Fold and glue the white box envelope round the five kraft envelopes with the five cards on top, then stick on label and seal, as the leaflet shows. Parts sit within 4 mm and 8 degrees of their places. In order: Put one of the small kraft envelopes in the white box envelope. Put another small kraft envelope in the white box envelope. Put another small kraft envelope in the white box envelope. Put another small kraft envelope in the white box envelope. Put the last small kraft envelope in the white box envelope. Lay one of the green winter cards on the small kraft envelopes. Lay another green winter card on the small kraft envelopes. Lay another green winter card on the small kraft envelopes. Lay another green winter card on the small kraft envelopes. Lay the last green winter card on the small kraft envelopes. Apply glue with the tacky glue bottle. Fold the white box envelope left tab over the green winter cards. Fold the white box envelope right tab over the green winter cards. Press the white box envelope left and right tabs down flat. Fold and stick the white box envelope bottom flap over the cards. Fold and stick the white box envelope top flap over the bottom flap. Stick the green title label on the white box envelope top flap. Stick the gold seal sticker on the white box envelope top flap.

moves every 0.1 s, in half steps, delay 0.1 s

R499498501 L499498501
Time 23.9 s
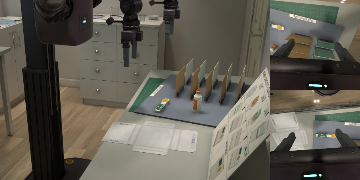C521 R498598582500600500524500597110e443513534 L543588656500600500524500597110e505505720

R500498503501498499500 L496500507499508499500
R504500507501494499500 L494504514497520497493
R505500512500490497500 L492508527496534496500
R505500512502490496500 L489512538495550494493
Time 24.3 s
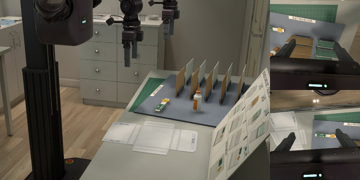C521 R499598582500600501521499598110e443513534 L542589657501600499534501594103e505505722

R505500512503490497500 L486514546492564494500e481504556
R505500512503490497500 L483516552492574494494
R508502512503488494500 L482518555492580491500
R511502515504482493500 L481518556492582488493
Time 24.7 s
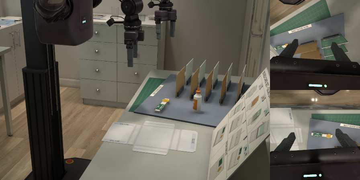C521 R500599585503600503513497599110e444513534 L539593668504600492576503565090e500507735

R514502517504480493500 L481518556493582487500
R515504519504480493500 L482518557494582484494e471546571
R515504519503478492500 L484518556495582483500e468554574
R515502519503478492500 L481518556495582483493e464560569
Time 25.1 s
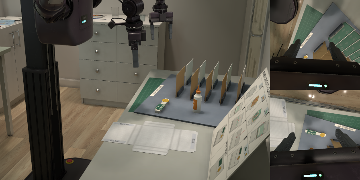C521 R504600588507599507498493600110e445514534 L535597680507598483599495509077e493514752

R516502520503478492500 L480518554495582480500e457564565
R519504521505476490500 L481518556495582477494
R519504523505474487500 L480518554497582476500
R518504522505472487500 L477520552498580474493
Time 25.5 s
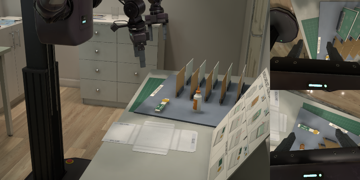C521 R508601593512599512479491597110e446515535 L532601692509596474584479450064e482528768

R519504521503472489500e510498505 L476518550498580472500
R520504522503474489500 L473518550497580470494
R518502522503476489500e508500503 L470518550498578469500e430576524
R515502519503478489500e507504502 L467520550500578467493e426554517
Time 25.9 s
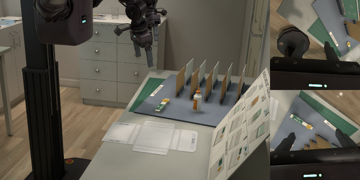C521 R513602598518597517459491591110e448515535 L527605703511593465535464414051e468547777

R516502515502480487500 L461520550501582463500e417536514
R514502515500480489500 L460516542500578462493e413518510
R512502516500480489500 L455516537500576462500e409498505
R514502517502480490500 L452516534500574462494e407482499
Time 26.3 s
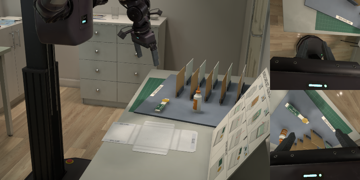C521 R517602602523595521444495583110e449516536 L519610713514590458472463411037e449556780

R512502513502484490500 L449516531500574459500e410478494
R508502509502488493500 L448516526502572458495
R505500506500490494500 L450514522502566458500
R505500506500490494500 L455512520501558463500
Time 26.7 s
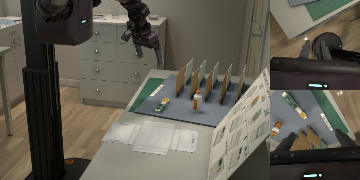C521 R519603605525593525435497576110e451517536 L508613720516585451421481441026e429553778

R505500509500490494500 L463508516502546470500e454500486
R507502507500492494500 L473506512501534477500
R504500504502494496500 L484504506501520486500
L493500501500508494497
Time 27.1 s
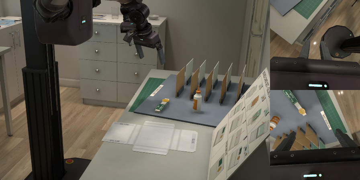C521 R521603607528592527430500571110e452517536 L501616723517582446405499469026e416552775

L497498497500502500497
L499498499501500501497
hold
hold
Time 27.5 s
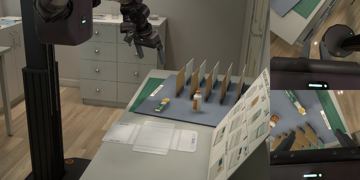C521 R521603607528592528429500571110e452517536 L501616723517583446404500471023e416552774

hold
hold
hold
R496498498 L496498498
L494498497
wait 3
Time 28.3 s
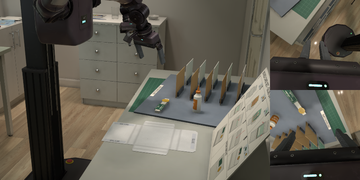C521 R521603607528592528429500571110e451517536 L500615723517583446404500470023e416552774

B501500497
B504498487
R497500497 B507496474
L499498496500500500500 B511495462
B514494452
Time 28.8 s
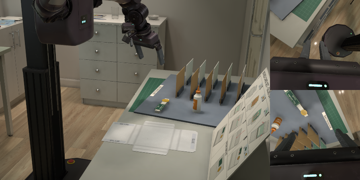C521 R520603602529592526432500573110e448517534 L504616719515583445403500474023e422552773

B517492443
B518490435
B520490429
B521489425
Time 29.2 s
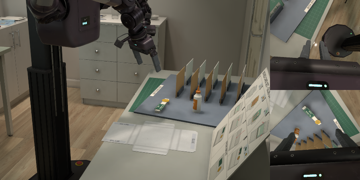C521 R516603579533592521445500584110e433517524 L520616698505582444400500491023e447552765

B521489424
B521489425
B520490429
B518490434
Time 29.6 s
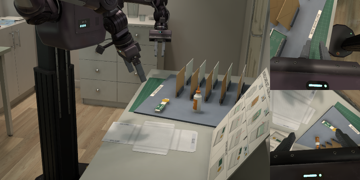C521 R503603551537592513466500594110e410517517 L534616665492583444401500514023e479552747

B516491441
B514493449
B511495460
B508497472
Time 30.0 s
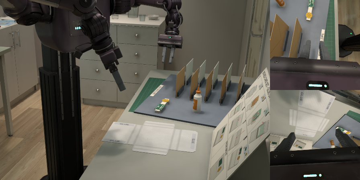C521 R488603531539592506484500599110e390517514 L540615637482583447405500532023e501552728

B505498485
hold
hold
hold
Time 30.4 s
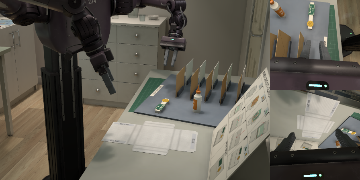C521 R483603525539592504489500599110e385517514 L541615629479583448407500537023e507552722

hold
hold
L513502493
L529506490
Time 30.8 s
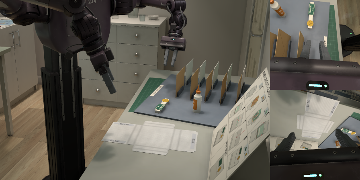C521 R484603526539592504489500599110e385517514 L541616629479583448407500537023e507552722

L540510487
L543512485
L534518487
L524524491
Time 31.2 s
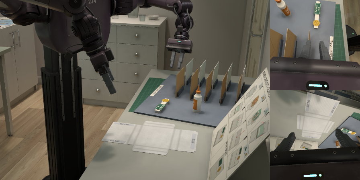C521 R484603526539592504489500599110e385517514 L549618626479583448407500537023e515551719

L510526496
L501524499e513506496
L499514501
hold
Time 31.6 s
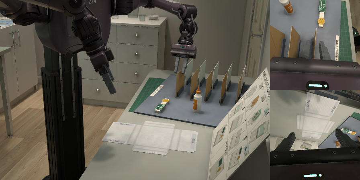C521 R484603525539592504489500599110e385517514 L553624625479583448407500537023e519551717

hold
L497498500500502500477
hold
hold
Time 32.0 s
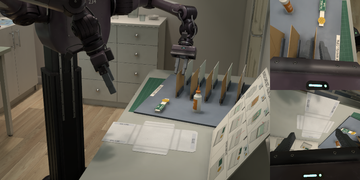C521 R484603526539592504489500599110e385517514 L553624625479583448407500537023e520551717

hold
hold
hold
L497496500
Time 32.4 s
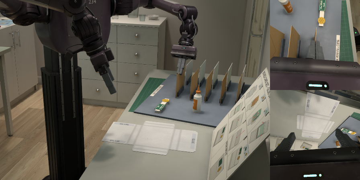C521 R484603526539592504489500599110e385517514 L553624625478583448407500538000e520551717

L497478500
L496460498
L495452483501498504500
L491452461502496511500
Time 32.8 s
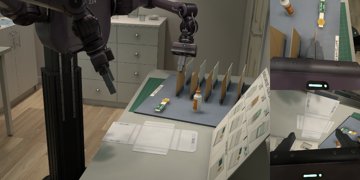C521 R484603526539592504489500599110e385517514 L553620625479582448407500538000e519551717

L491462432503494521500
L489476409506492527500
L485484399507492531500
L480486399507492531500
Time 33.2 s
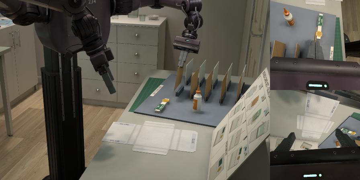C521 R484603526539592504489500599110e385517514 L551612611469580449407485533000e532550709

L474492401509492530500
L468498404510492529500
L465504404510492529500
L462510404510492529500e549492406
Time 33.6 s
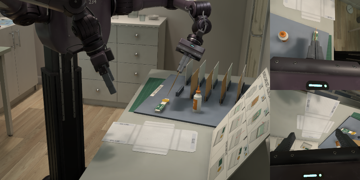C521 R484603525539592504489500599110e385517514 L547611589454575452411461526000e549548691

L462516407509494522500
L462518407505496514500
L459522409503498509500
L459522409
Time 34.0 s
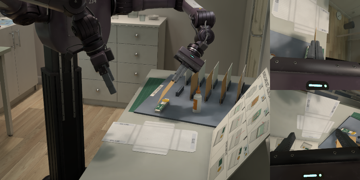C521 R484603525539592504489500599110e385517514 L539614568443569456419445519000e558548671

L462524409
L464524408
L464524408e502512405
L461524408
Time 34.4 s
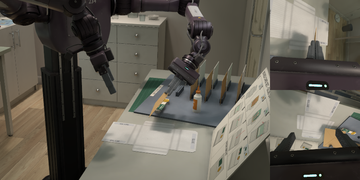C521 R484603525539592504489500599110e385517514 L531620547441568456420443519000e562551652

L464522411499498499500
L466520417
L474516434
L482512454
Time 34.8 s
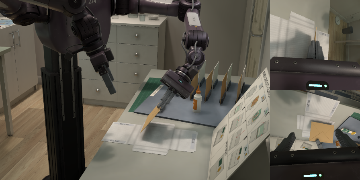C521 R483603525539592504489500599110e385517514 L523625527441568456420443518000e559554632

L492504477
L497500494
hold
hold
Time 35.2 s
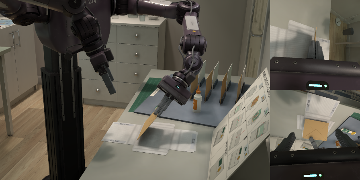C521 R483603525539592504489500599110e385517514 L520627520442568455420443518000e557556626

hold
hold
L500498503
L501498504
hold
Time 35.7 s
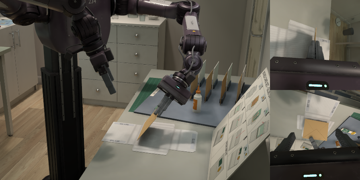C521 R483603525539592504489500599110e385517514 L521627521442568455419444518000e557556626

hold
hold
L497506500
L497512500
L497514500
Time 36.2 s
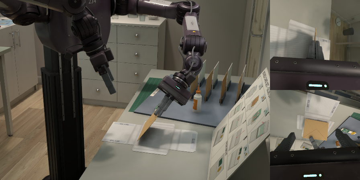C521 R483603525539592504489500599110e385517514 L521628521442568455419444518000e557556626

L497512500500500500524
L497508500
hold
hold
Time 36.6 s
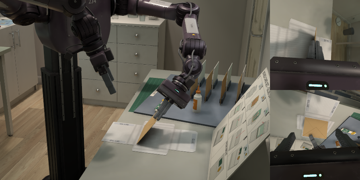C521 R483603525539592504489500599110e385517514 L520630520442568456420443518002e557557625

hold
hold
L500500503
L513508499
L526518495
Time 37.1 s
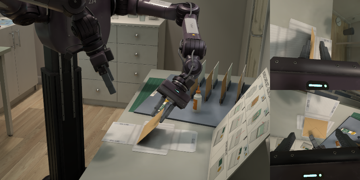C521 R483603525539592504489500599110e385517514 L520630520442568456420444518024e557557625

L530526494
L530532497
L527536497
L521536497
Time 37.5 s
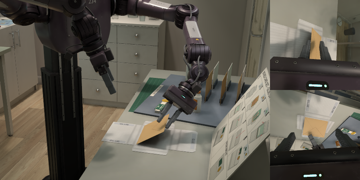C521 R483603525539592504489500599110e385517514 L527636519442568456420443518024e555559622

L514532498
L508528500
L506524500
L504524502
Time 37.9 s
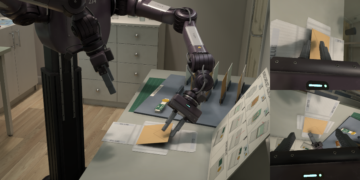C521 R483603525539592504489500599110e385517514 L530644518442568456420443518024e553562619

L497514503
hold
hold
hold
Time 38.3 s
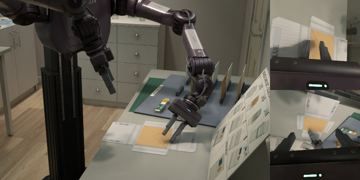C521 R483603525539592504489500599110e385517514 L531647518442568456420443518024e553564618

L504498502
L510496499
L513488499
L510482499
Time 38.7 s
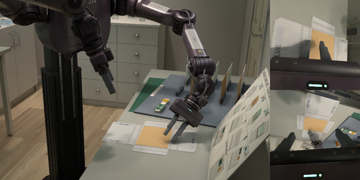C521 R483603525539592504489500599110e385517514 L532647518442568456420443518024e552564617

L506486500
hold
hold
hold
L500478506
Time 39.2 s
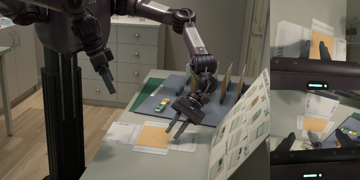C521 R483603525539592504489500599110e385517514 L533645517442568455420443518024e553563617

L499458517499502499500
L503452547496502493500
L503458577495502488500
L506462595495502486500
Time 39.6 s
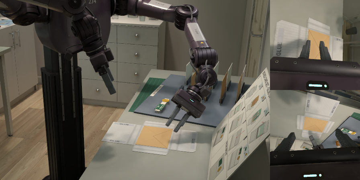C521 R483603525539592504489500599110e385517514 L534638522443569455418446520024e556559624

L506466601494504484500
L506470601494506484500
L508470599495504486500
L509470601495504486500
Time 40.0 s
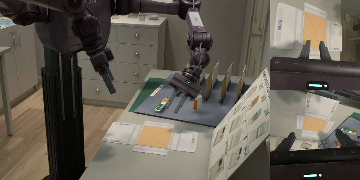C521 R484603526539592504489500599110e385517514 L536630543451573453413457524024e562553648

L511472599495506486500
L515474601495506486500
L518476601495504486500
L522478603496504484500
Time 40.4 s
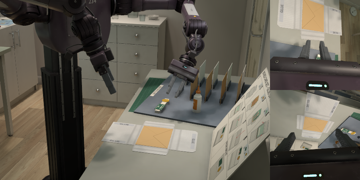C521 R484603525539592504489500599110e385517514 L538624565458576451409468528024e558549672

L523480601496506484500
L529482599496506484500
L532484599496504484500e440510580
L533486600496504484500e438514577
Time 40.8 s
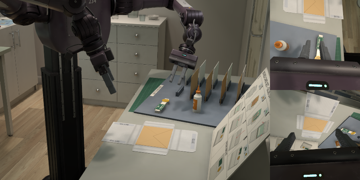C521 R484603526539592504489500599110e385517514 L544620587466579449407481532024e547549694

L535486599496506484500e438514566
L535486596499506484500
L534486589499504484500
L526490575499504487500
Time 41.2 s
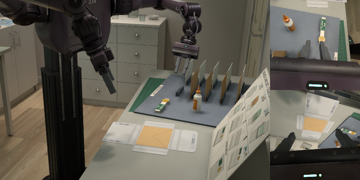C521 R484603526539592504489500599110e385517514 L551617608474581448407493535024e532552709

L519492553499504493500
L510496529500502497500
hold
hold
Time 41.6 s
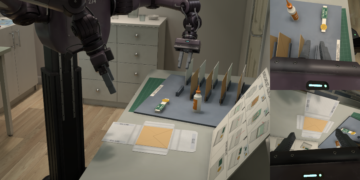C521 R484603526539592504489500599110e385517514 L556615621479582447407500537024e524551715

hold
hold
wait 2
L496496498
hold
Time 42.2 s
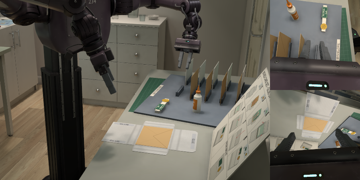C521 R484603526539592504489500599110e385517514 L556616621478582448407500537024e524551715

L497498500
hold
hold
L513502499
L528506495
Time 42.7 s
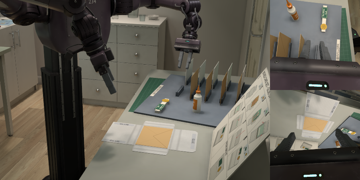C521 R484603526539592504489500599110e385517514 L556615620478582448407500537024e524551715

L540510493e532504479
L546514493
L537518496
L523522498
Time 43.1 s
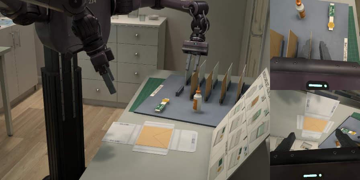C521 R484603525539592504489500599110e385517514 L566618619478582448407499538024e530551711

L510524499
L500524500
L499514501
hold
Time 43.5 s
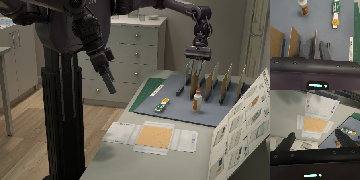C521 R484603526539592504489500599110e385517514 L568624619478582448407499538024e533550709

hold
L497498500500500497476
hold
L496498501500500500500
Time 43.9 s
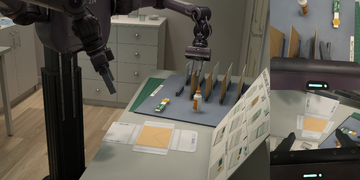C521 R484603526539592504489500599110e385517514 L568624619479583448407500538024e533550709

hold
hold
hold
L497494500
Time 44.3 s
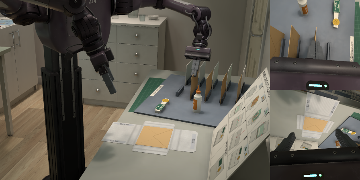C521 R484603526539592504489500599110e385517514 L568624619479583448407500538000e532550709

L497478500
L496460498
L488450484501498504500
L479452465502496511500
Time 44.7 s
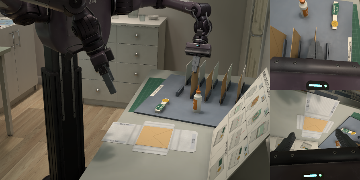C521 R484603526539592504489500599110e385517514 L568619618479583448407500537000e532550710

L465462439503494521500
L456474418506492530500
L451482409507492531500
L450488408509492530500
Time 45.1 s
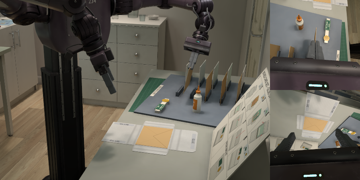C521 R484603525539592504489500599110e385517514 L560611604467580449407482532000e540549703

L448494409509492530500
L448498409509492530500
L449504410509492530500
L451510412509492527500e540494419
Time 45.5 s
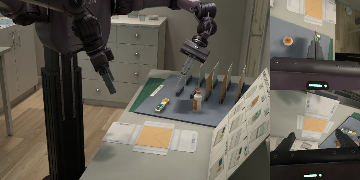C521 R484603526539592504489500599110e385517514 L550611583452574453412459525000e551548688

L452514411509494522500
L454516409506496516500
L454522412504498510500
L457524412
